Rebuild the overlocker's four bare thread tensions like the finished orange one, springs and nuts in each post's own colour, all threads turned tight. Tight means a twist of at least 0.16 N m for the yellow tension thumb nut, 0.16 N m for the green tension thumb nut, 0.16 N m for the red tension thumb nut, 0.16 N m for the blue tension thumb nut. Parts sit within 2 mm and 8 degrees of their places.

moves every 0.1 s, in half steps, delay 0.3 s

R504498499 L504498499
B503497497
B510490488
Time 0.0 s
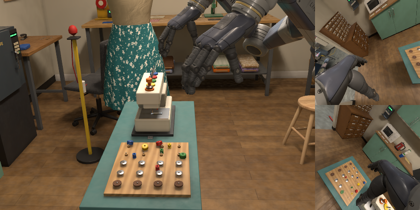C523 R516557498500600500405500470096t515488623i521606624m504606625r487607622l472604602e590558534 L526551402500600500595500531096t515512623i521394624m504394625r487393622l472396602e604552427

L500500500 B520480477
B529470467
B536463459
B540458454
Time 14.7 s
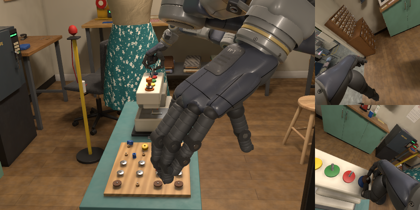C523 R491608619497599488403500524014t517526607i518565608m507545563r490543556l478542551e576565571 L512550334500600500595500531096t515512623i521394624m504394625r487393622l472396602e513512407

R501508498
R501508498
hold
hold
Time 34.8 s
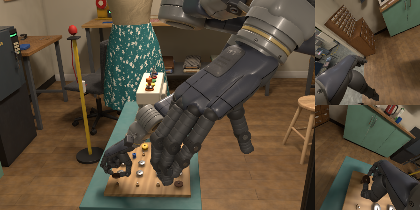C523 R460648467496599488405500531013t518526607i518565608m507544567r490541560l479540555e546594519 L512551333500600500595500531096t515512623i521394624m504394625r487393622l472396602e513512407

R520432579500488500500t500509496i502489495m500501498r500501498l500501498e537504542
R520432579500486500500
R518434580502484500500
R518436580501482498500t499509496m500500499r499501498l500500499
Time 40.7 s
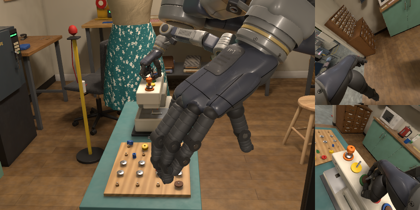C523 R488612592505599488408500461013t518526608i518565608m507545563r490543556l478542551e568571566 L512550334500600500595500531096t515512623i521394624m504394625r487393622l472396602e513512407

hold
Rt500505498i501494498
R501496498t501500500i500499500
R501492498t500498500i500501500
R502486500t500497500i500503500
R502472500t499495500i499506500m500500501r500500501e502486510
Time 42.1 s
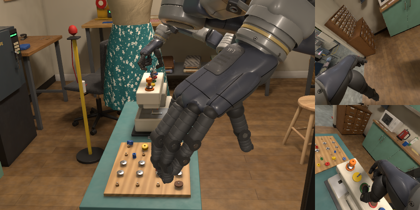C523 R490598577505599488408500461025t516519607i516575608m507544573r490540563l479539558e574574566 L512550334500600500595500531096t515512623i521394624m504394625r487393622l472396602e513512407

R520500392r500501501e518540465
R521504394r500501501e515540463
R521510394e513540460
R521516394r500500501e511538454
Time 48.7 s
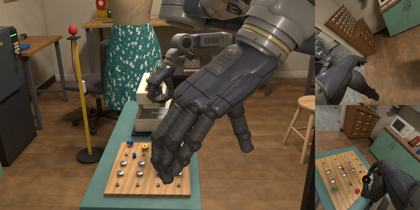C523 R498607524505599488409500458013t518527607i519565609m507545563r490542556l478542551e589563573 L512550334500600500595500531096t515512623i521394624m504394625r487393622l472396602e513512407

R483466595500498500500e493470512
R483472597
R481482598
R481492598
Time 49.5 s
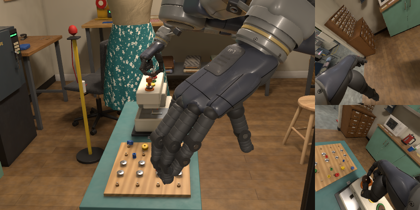C523 R489597566506599488410500457013t518527607i519565609m507545563r490542556l478542551e585554576 L512550334500600500595500531096t515512623i521394624m504394625r487393622l472396602e513512407

R498518523
R501516504
hold
hold
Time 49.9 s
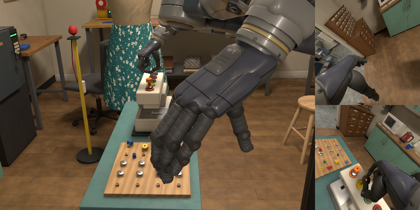C523 R487600579506599488410500457013t518527607i519565609m507545563r490542556l478542551e580554576 L512550334500600500595500531096t515512623i521394624m504394625r487393622l472396602e513512407

hold
R502500500
hold
R501502498500498500500
R501506498
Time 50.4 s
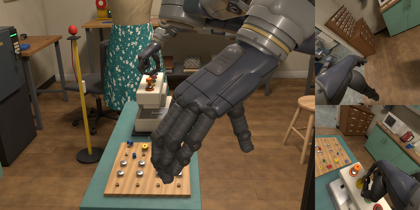C523 R487601578506599488410500457013t518527607i519565609m507545563r490542556l478542551e580554576 L512550334500600500595500531096t515512623i521394624m504394625r487393622l472396602e513512407

R501508498
R501510498
R502510500
R502510500
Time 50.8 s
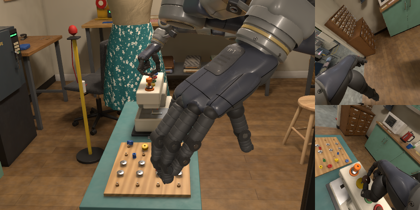C523 R487602579506599488410500457013t518527607i519565609m507545563r490542556l478542551e579555576 L512550334500600500595500531096t515512623i521394624m504394625r487393622l472396602e513512407

R501508498
R503508497
R503510497
R502510500
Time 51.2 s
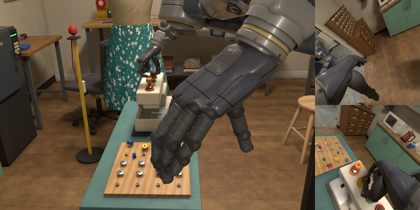C523 R487605579506599488410500456013t518527607i519565609m507545563r490542556l478542551e579557575 L512550334500600500595500531096t515512623i521394624m504394625r487393622l472396602e513512407

R502510500
R501508498
R503508497e500498500
R503510497
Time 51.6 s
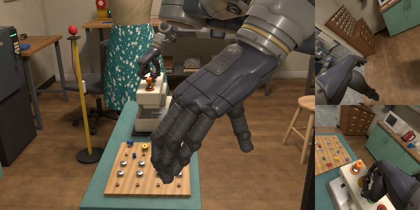C523 R487607579506599488410500457013t518527607i519565609m507545563r490542556l478542551e579558575 L512550334500600500595500531096t515512623i521394624m504394625r487393622l472396602e513512407

R502510500
R502510500
R501508498
R501504498
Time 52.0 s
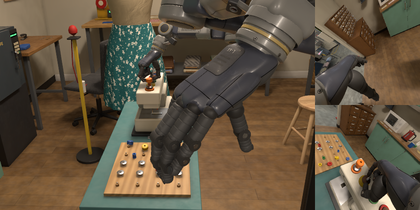C523 R487610578506599488410500457013t518527607i519565609m507545563r490542556l478542551e579558575 L512550334500600500595500531096t515512623i521394624m504394625r487393622l472396602e513512407

hold
hold
Rt500508496i501490495r500501500
Rt500503498i500496498
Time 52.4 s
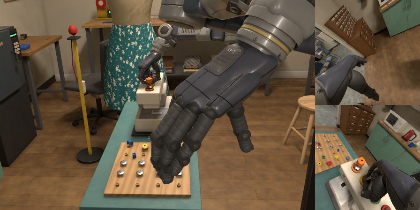C523 R487612579506599488410500457013t518527607i519565609m507545563r490542556l478542551e579559574 L512550334500600500595500531096t515512623i521394624m504394625r487393622l472396602e513512407

R501492498t500499500i500501500r500499500
R501486498t499498500i500502500r500499500
R504474499t499496500i500503500
R504464499t499492501i499508500m500499503r500499502l500499501
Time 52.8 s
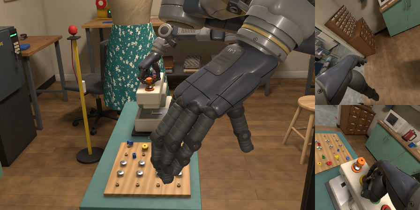C523 R487611579506599488410500457014t518527607i518565609m507545563r490542556l478542551e579559574 L512550334500600500595500531096t515512623i521394624m504394625r487393622l472396602e513512407

R502448493t500495500i499508499m500499506r500497503l500498505
R499438482t500498499i499505499r500499506l500499504e503468512
R497456449500502500500t499500499m500500506r500500504l501498504
R493480415500504500500i499500500m500500506r500500503l501499504
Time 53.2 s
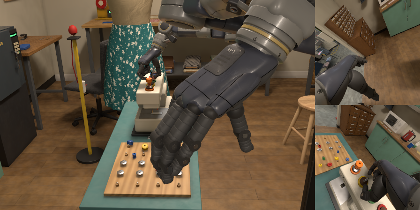C523 R487604578506599488410500456024t517519608i518572608m507544566r490540558l478541552e579556575 L512550334500600500595500531096t515512623i521394624m504394625r487393622l472396602e513512407

R493500399500506500500r500500502l501499504e508508498
R493510399500508500500r500500502e503508497
R494524404498508500500r500500502e497514495
R493538407498508500500r500500502
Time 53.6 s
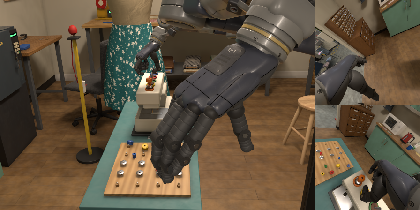C523 R485599560506599489408501460024t516519607i516574608m507544573r490540563l479539558e582554576 L512550334500600500595500531096t515512623i521394624m504394625r487393622l472396602e513512407

R494548413500508500500
R493552415500510502500
R493556417500510502500
R494560419500510500500e475530484
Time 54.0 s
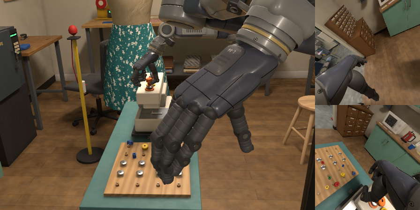C523 R483606543505599488406501465024t516519607i516574608m507544574r490540565l479539559e580558575 L512550334500600500595500531096t515512623i521394624m504394625r487393622l472396602e513512407

R495562423500510500500e474534480
R495564425500510502500e475544473
R495566425500510502500
R495566425500510500500
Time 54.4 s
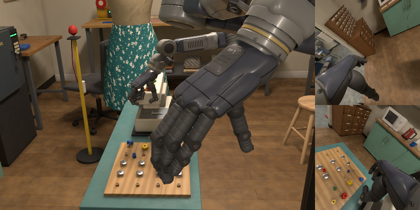C523 R481619525504599488404501472024t516519607i516574608m507544574r490540565l479539559e576566571 L512550334500600500595500531096t515512623i521394624m504394625r487393622l472396602e513512407

R496568427500510500500
R496568429500508500500
R497570431500506502500
R496570435500506502500
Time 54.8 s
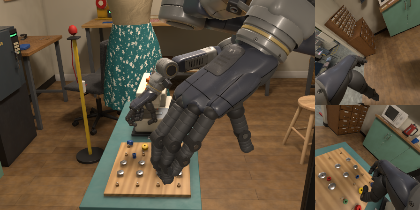C523 R480634509503599487402500479024t516519607i516574608m507544574r490540565l479539559e571578562 L512550334500600500595500531096t515512623i521394624m504394625r487393622l472396602e513512407

R498564451
R499556471e490522468
R501542489500502502500e493510481
R501528498e497506488
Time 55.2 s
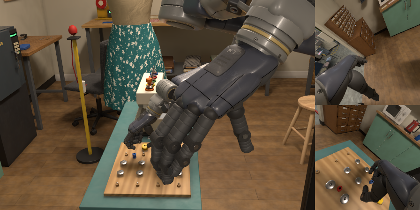C523 R478650495503599487401500483024t516519607i516574608m507544574r490540565l479539559e568588550 L512551333500600500595500531096t515512623i521394624m504394625r487393622l472396602e513512407

R502514501
hold
hold
hold
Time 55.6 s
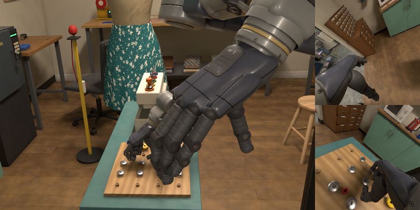C523 R478657494502599487401500484024t516519607i516574608m507544574r490540565l479539559e567590548 L512551333500600500595500531096t515512623i521394624m504394625r487393622l472396602e513512407

hold
hold
R500498500
R500498502
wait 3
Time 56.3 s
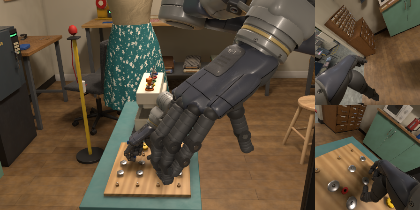C523 R478657494502599487401500484024t516519607i516574608m507544574r490540565l479539559e567590548 L512551333500600500595500531096t515512623i521394624m504394625r487393622l472396602e513512407

R502508500t501504500i501495500
R504516499
R504512499t501505500i501495500
R502504500i500495500
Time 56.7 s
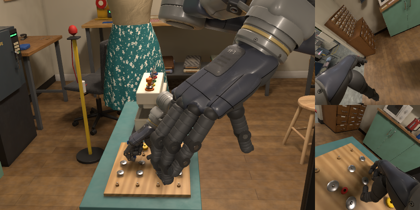C523 R478657494502599487401500484023t516520607i517573608m507544574r490540565l479539559e568590547 L512550333500600500595500531096t515512623i521394624m504394625r487393622l472396602e513512407

Ri500495500
Rt500502500i500495500
Rt500503500i501495500
Rt500504500i501495500
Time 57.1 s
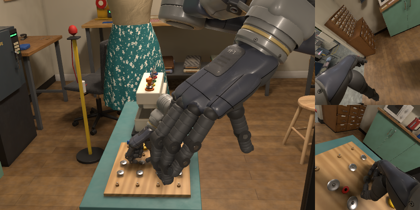C523 R478659494502599487401500484014t517525607i517565608m507544574r490540565l479539559e568591547 L512551333500600500595500531096t515512623i521394624m504394625r487393622l472396602e513512407

Rt500500499i500499499
Rt500503498i500496498m500500499r500501499l500500499
R502496500m500500498r500501498l500501498
R502488500t501505498i501495498m500500497r500500497
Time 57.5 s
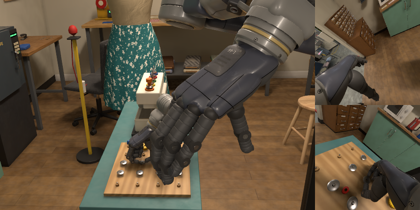C523 R478659494502599487401500484012t517527607i518562608m507544574r490540565l479539559e568591547 L512550333500600500595500531096t515512623i521394624m504394625r487393622l472396602e513512407

R502478501t501505498m500500497r500500497l500500497
R503466503i501493497m500500497r500500497l500500498
R503450512m500500497r500500497l501501498
R504436526500502498500t500503498i501494498m500500497r500500497l501501498
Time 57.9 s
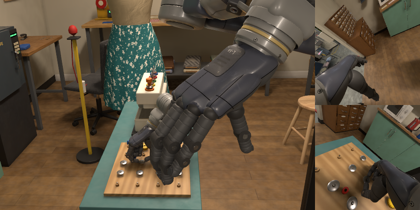C523 R478657494502599487401500484011t518528607i518563608m507544571r490540562l479540557e568590547 L512551333500600500595500531096t515512623i521394624m504394625r487393622l472396602e513512407

R505426546500504498500m500500497l500501498
R507422562500506500500i501494497m500500497r499501498l500500498e514462548
R509422570500506500500t500504497i501493496m500500497r499501498l500500498
R510424574500506500500t500505497i502492496l500501498
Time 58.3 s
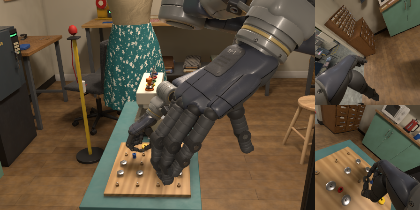C523 R479644500502599487401500486010t518528607i518563609m507544567r491540559l479541554e570586553 L512551333500600500595500531096t515512623i521394624m504394625r487393622l472396602e513512407

R508426574500506500500t500506496i502491495m500501498r500501498
R507426575500508500500t500507496i502490495l500501499
R509426576500510498500t501508496i502489494r500501499
R509428576500510498500r500501499e519452534
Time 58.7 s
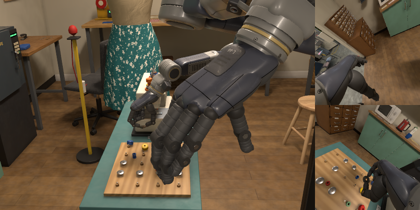C523 R480627516501599487400499491010t517528607i518563609m507544564r490541557l478541552e575577563 L512550334500600500595500531096t515512623i521394624m504394625r487393622l472396602e513512407

R509430578502508500500
R510432582502508500500
R511436584500510500500
R509442586500510500500
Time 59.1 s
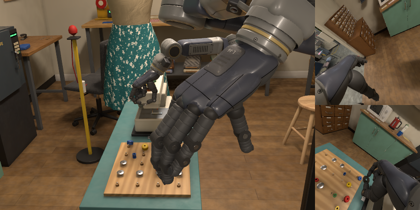C523 R482611533500599487400500498011t517528607i518563609m507545563r490543556l478542551e581568570 L512550334500600500595500531096t515512623i521394624m504394625r487393622l472396602e513512407

R510448590500510500500e520464515
R511452594500510500500e518464514
R512460596500510500500e515472511
R510466598500510500500e510478508
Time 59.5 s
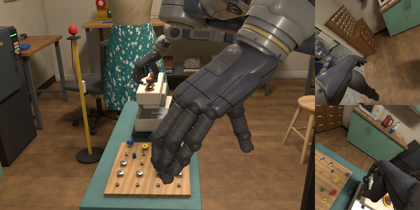C523 R484597555499599487400500506011t518528607i518563609m507545563r490543556l478542551e586560574 L512550334500600500595500531096t515512623i521394624m504394625r487393622l472396602e513512407

R511474600500510500500e506480507
R511484602500510500500e505484505
R511494602500510500500
R511502602502508500500
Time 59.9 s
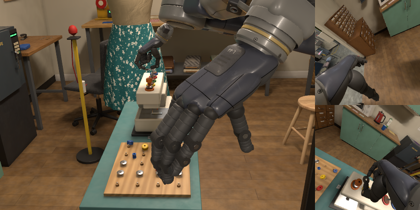C523 R486591577498599487401500514011t518528607i518563609m507545563r490543556l478542551e590555576 L512550334500600500595500531096t515512623i521394624m504394625r487393622l472396602e513512407

R511506602502508500500
R511508602500508500500e480492503
R511512602500506502500e472488505
R512516596502506501500e466490504
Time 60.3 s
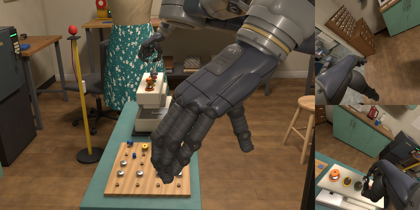C523 R488592597498599487402500519011t518528607i518563609m507545563r490543556l478542551e588554576 L512550334500600500595500531096t515512623i521394624m504394625r487393622l472396602e513512407

R511526569e468500502
R506532542e477506498
R504530517
R503520503
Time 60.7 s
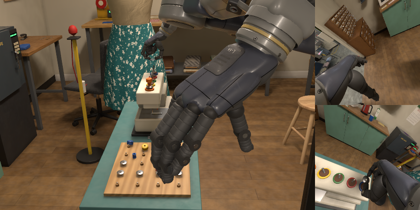C523 R490596617497599487403500523011t518528607i518563609m507545563r490543556l478542551e582552577 L512550334500600500595500531096t515512623i521394624m504394625r487393622l472396602e513512407

R501510496
hold
R503498497500502500500
hold
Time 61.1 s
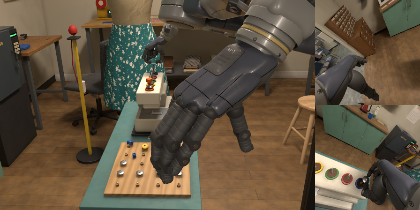C523 R490601619497599487403500523011t518528607i518563609m507545563r490543556l478542551e580554576 L512550334500600500595500531096t515512623i521394624m504394625r487393622l472396602e513512407

hold
hold
hold
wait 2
R503496497
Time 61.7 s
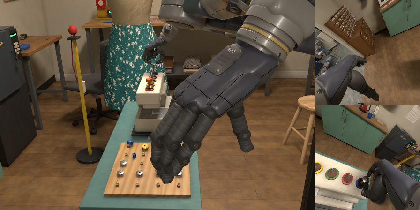C523 R491601619497599487403500524011t518528607i518563609m507545563r490543556l478542551e580554576 L512550334500600500595500531096t515512623i521394624m504394625r487393622l472396602e513512407

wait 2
R501498498
hold
R502498500
R502502500
R502506500
R501508498
R501508498
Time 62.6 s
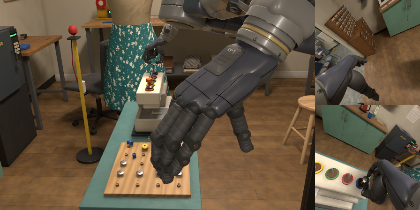C523 R491601619497599487403500524011t518528607i518563609m507545563r490543556l478542551e580554576 L512550334500600500595500531096t515512623i521394624m504394625r487393622l472396602e513512407

R503510497
R503510497
R501510498
R501508498
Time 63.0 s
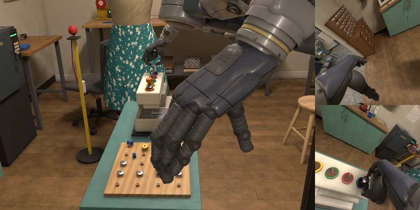C523 R491604619497599487403500524011t518528607i518563609m507545563r490543556l478542551e580555576 L512550334500600500595500531096t515512623i521394624m504394625r487393622l472396602e513512407

R501508498
R502508500
R501510498
R503510497
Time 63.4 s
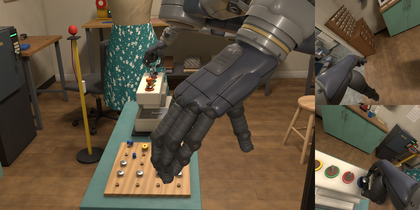C523 R491606619497599487403500524011t518528607i518563609m507545563r490543556l478542551e580557575 L512550334500600500595500531096t515512623i521394624m504394625r487393622l472396602e513512407

R503508497
R502508500
R502508500
R501506498
